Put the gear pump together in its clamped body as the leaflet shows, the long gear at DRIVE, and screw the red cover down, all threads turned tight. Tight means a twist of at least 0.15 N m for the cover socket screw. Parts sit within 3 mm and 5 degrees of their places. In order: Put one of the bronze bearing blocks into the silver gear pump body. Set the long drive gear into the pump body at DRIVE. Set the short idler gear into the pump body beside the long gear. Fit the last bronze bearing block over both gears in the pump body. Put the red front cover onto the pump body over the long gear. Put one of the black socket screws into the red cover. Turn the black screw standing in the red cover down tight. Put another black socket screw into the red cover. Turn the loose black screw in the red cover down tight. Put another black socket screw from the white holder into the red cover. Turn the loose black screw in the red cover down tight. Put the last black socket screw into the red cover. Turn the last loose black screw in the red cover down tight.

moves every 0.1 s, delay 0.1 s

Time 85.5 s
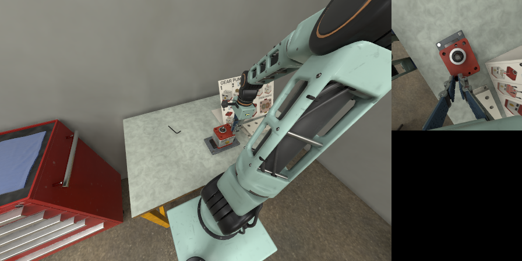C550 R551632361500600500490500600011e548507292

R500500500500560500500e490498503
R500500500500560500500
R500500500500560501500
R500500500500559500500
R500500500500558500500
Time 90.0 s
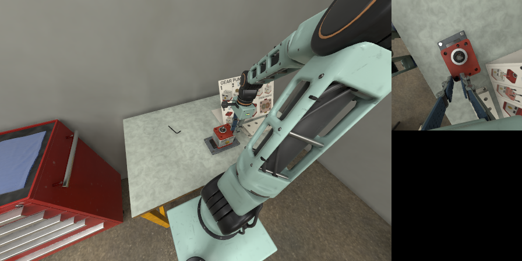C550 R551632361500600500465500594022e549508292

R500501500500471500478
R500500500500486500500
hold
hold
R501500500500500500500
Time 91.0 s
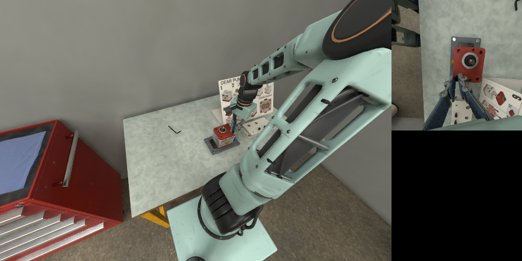C550 R551632361500600500434500575010e554509292

R500500500500535500500
R501500500500550500500
R501500500500557500500
R501500500500559500500
R501500500500560500500e489497502
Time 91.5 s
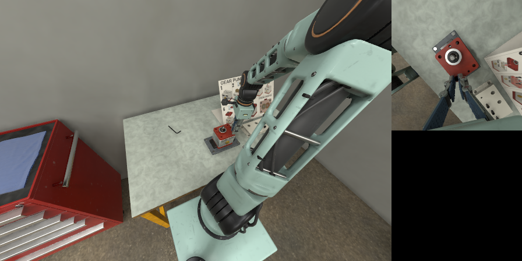C550 R551632361499600500509500600010e548507293

R501500500500559500500
R501500500500560500500
R501500500500559500500
R501500500499558500500
R501500500499559500500
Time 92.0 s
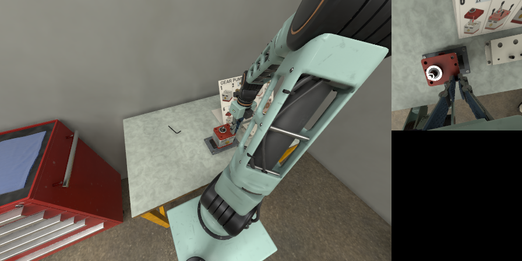C550 R551632361499600500593501535010e541506295

R501500499500559500500
R501500499500559499500
R501500500500559500500e495499502
R501500500500558500500
R501500500500559500500
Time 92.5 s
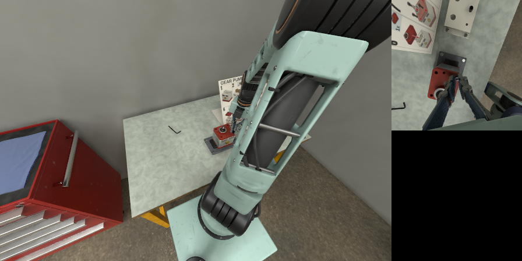C550 R551633361499600500574501432010e537505296

R501500500500560500500
R501500500499559500500
R501500500499559500500
R501500500500560500500
R501500500500557499500e495500500
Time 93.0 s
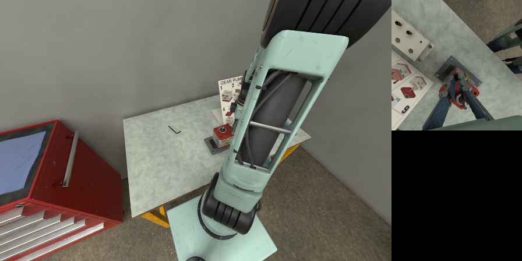C550 R551633361499600500472499404010e532505298

R500500500500542499500
R500500500500527500500
R500500500500513500500
R500500500500505500500
hold
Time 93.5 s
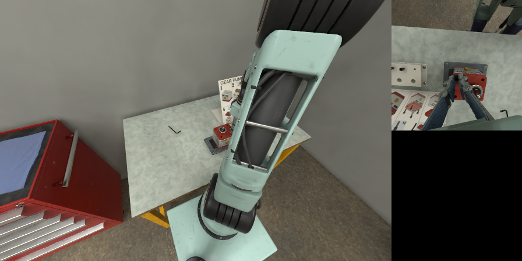C550 R551633361500600499426499432012e531505298

hold
R500500500500500500510
hold
hold
hold
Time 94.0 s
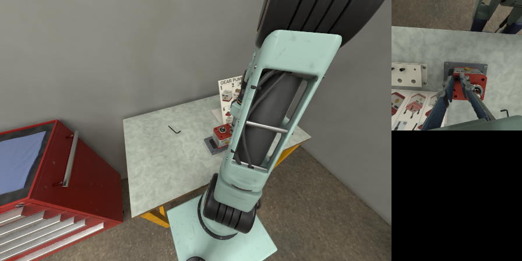C550 R551633361500600500426499433022e530505298

hold
hold
R501493500
R503486502
R512484506500495500500
R522487512500488500500
